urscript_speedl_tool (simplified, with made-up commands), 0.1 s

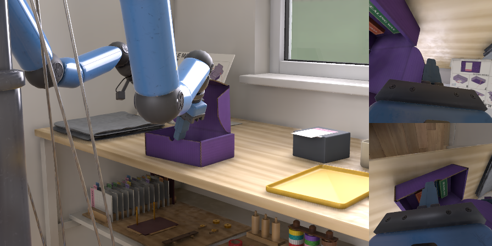R -18 314 1521, -23 90 38, -67 -43 61, 0. L -63 265 1755, 62 74 25, -37 0 93, 0. Base. Camera 1166, 0 18 98, 100 1 0

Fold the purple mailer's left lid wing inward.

right: speedl(in_tool([0.000, 0.000, 0.000, 0.00, 0.00, 0.00]), a=5)
right: rq_move(255)
left: speedl(in_tool([0.066, -0.081, -0.063, -0.62, -0.25, -0.64]), a=5)
left: rq_move(255)
set_base([0.000, 0.000, 0.00])
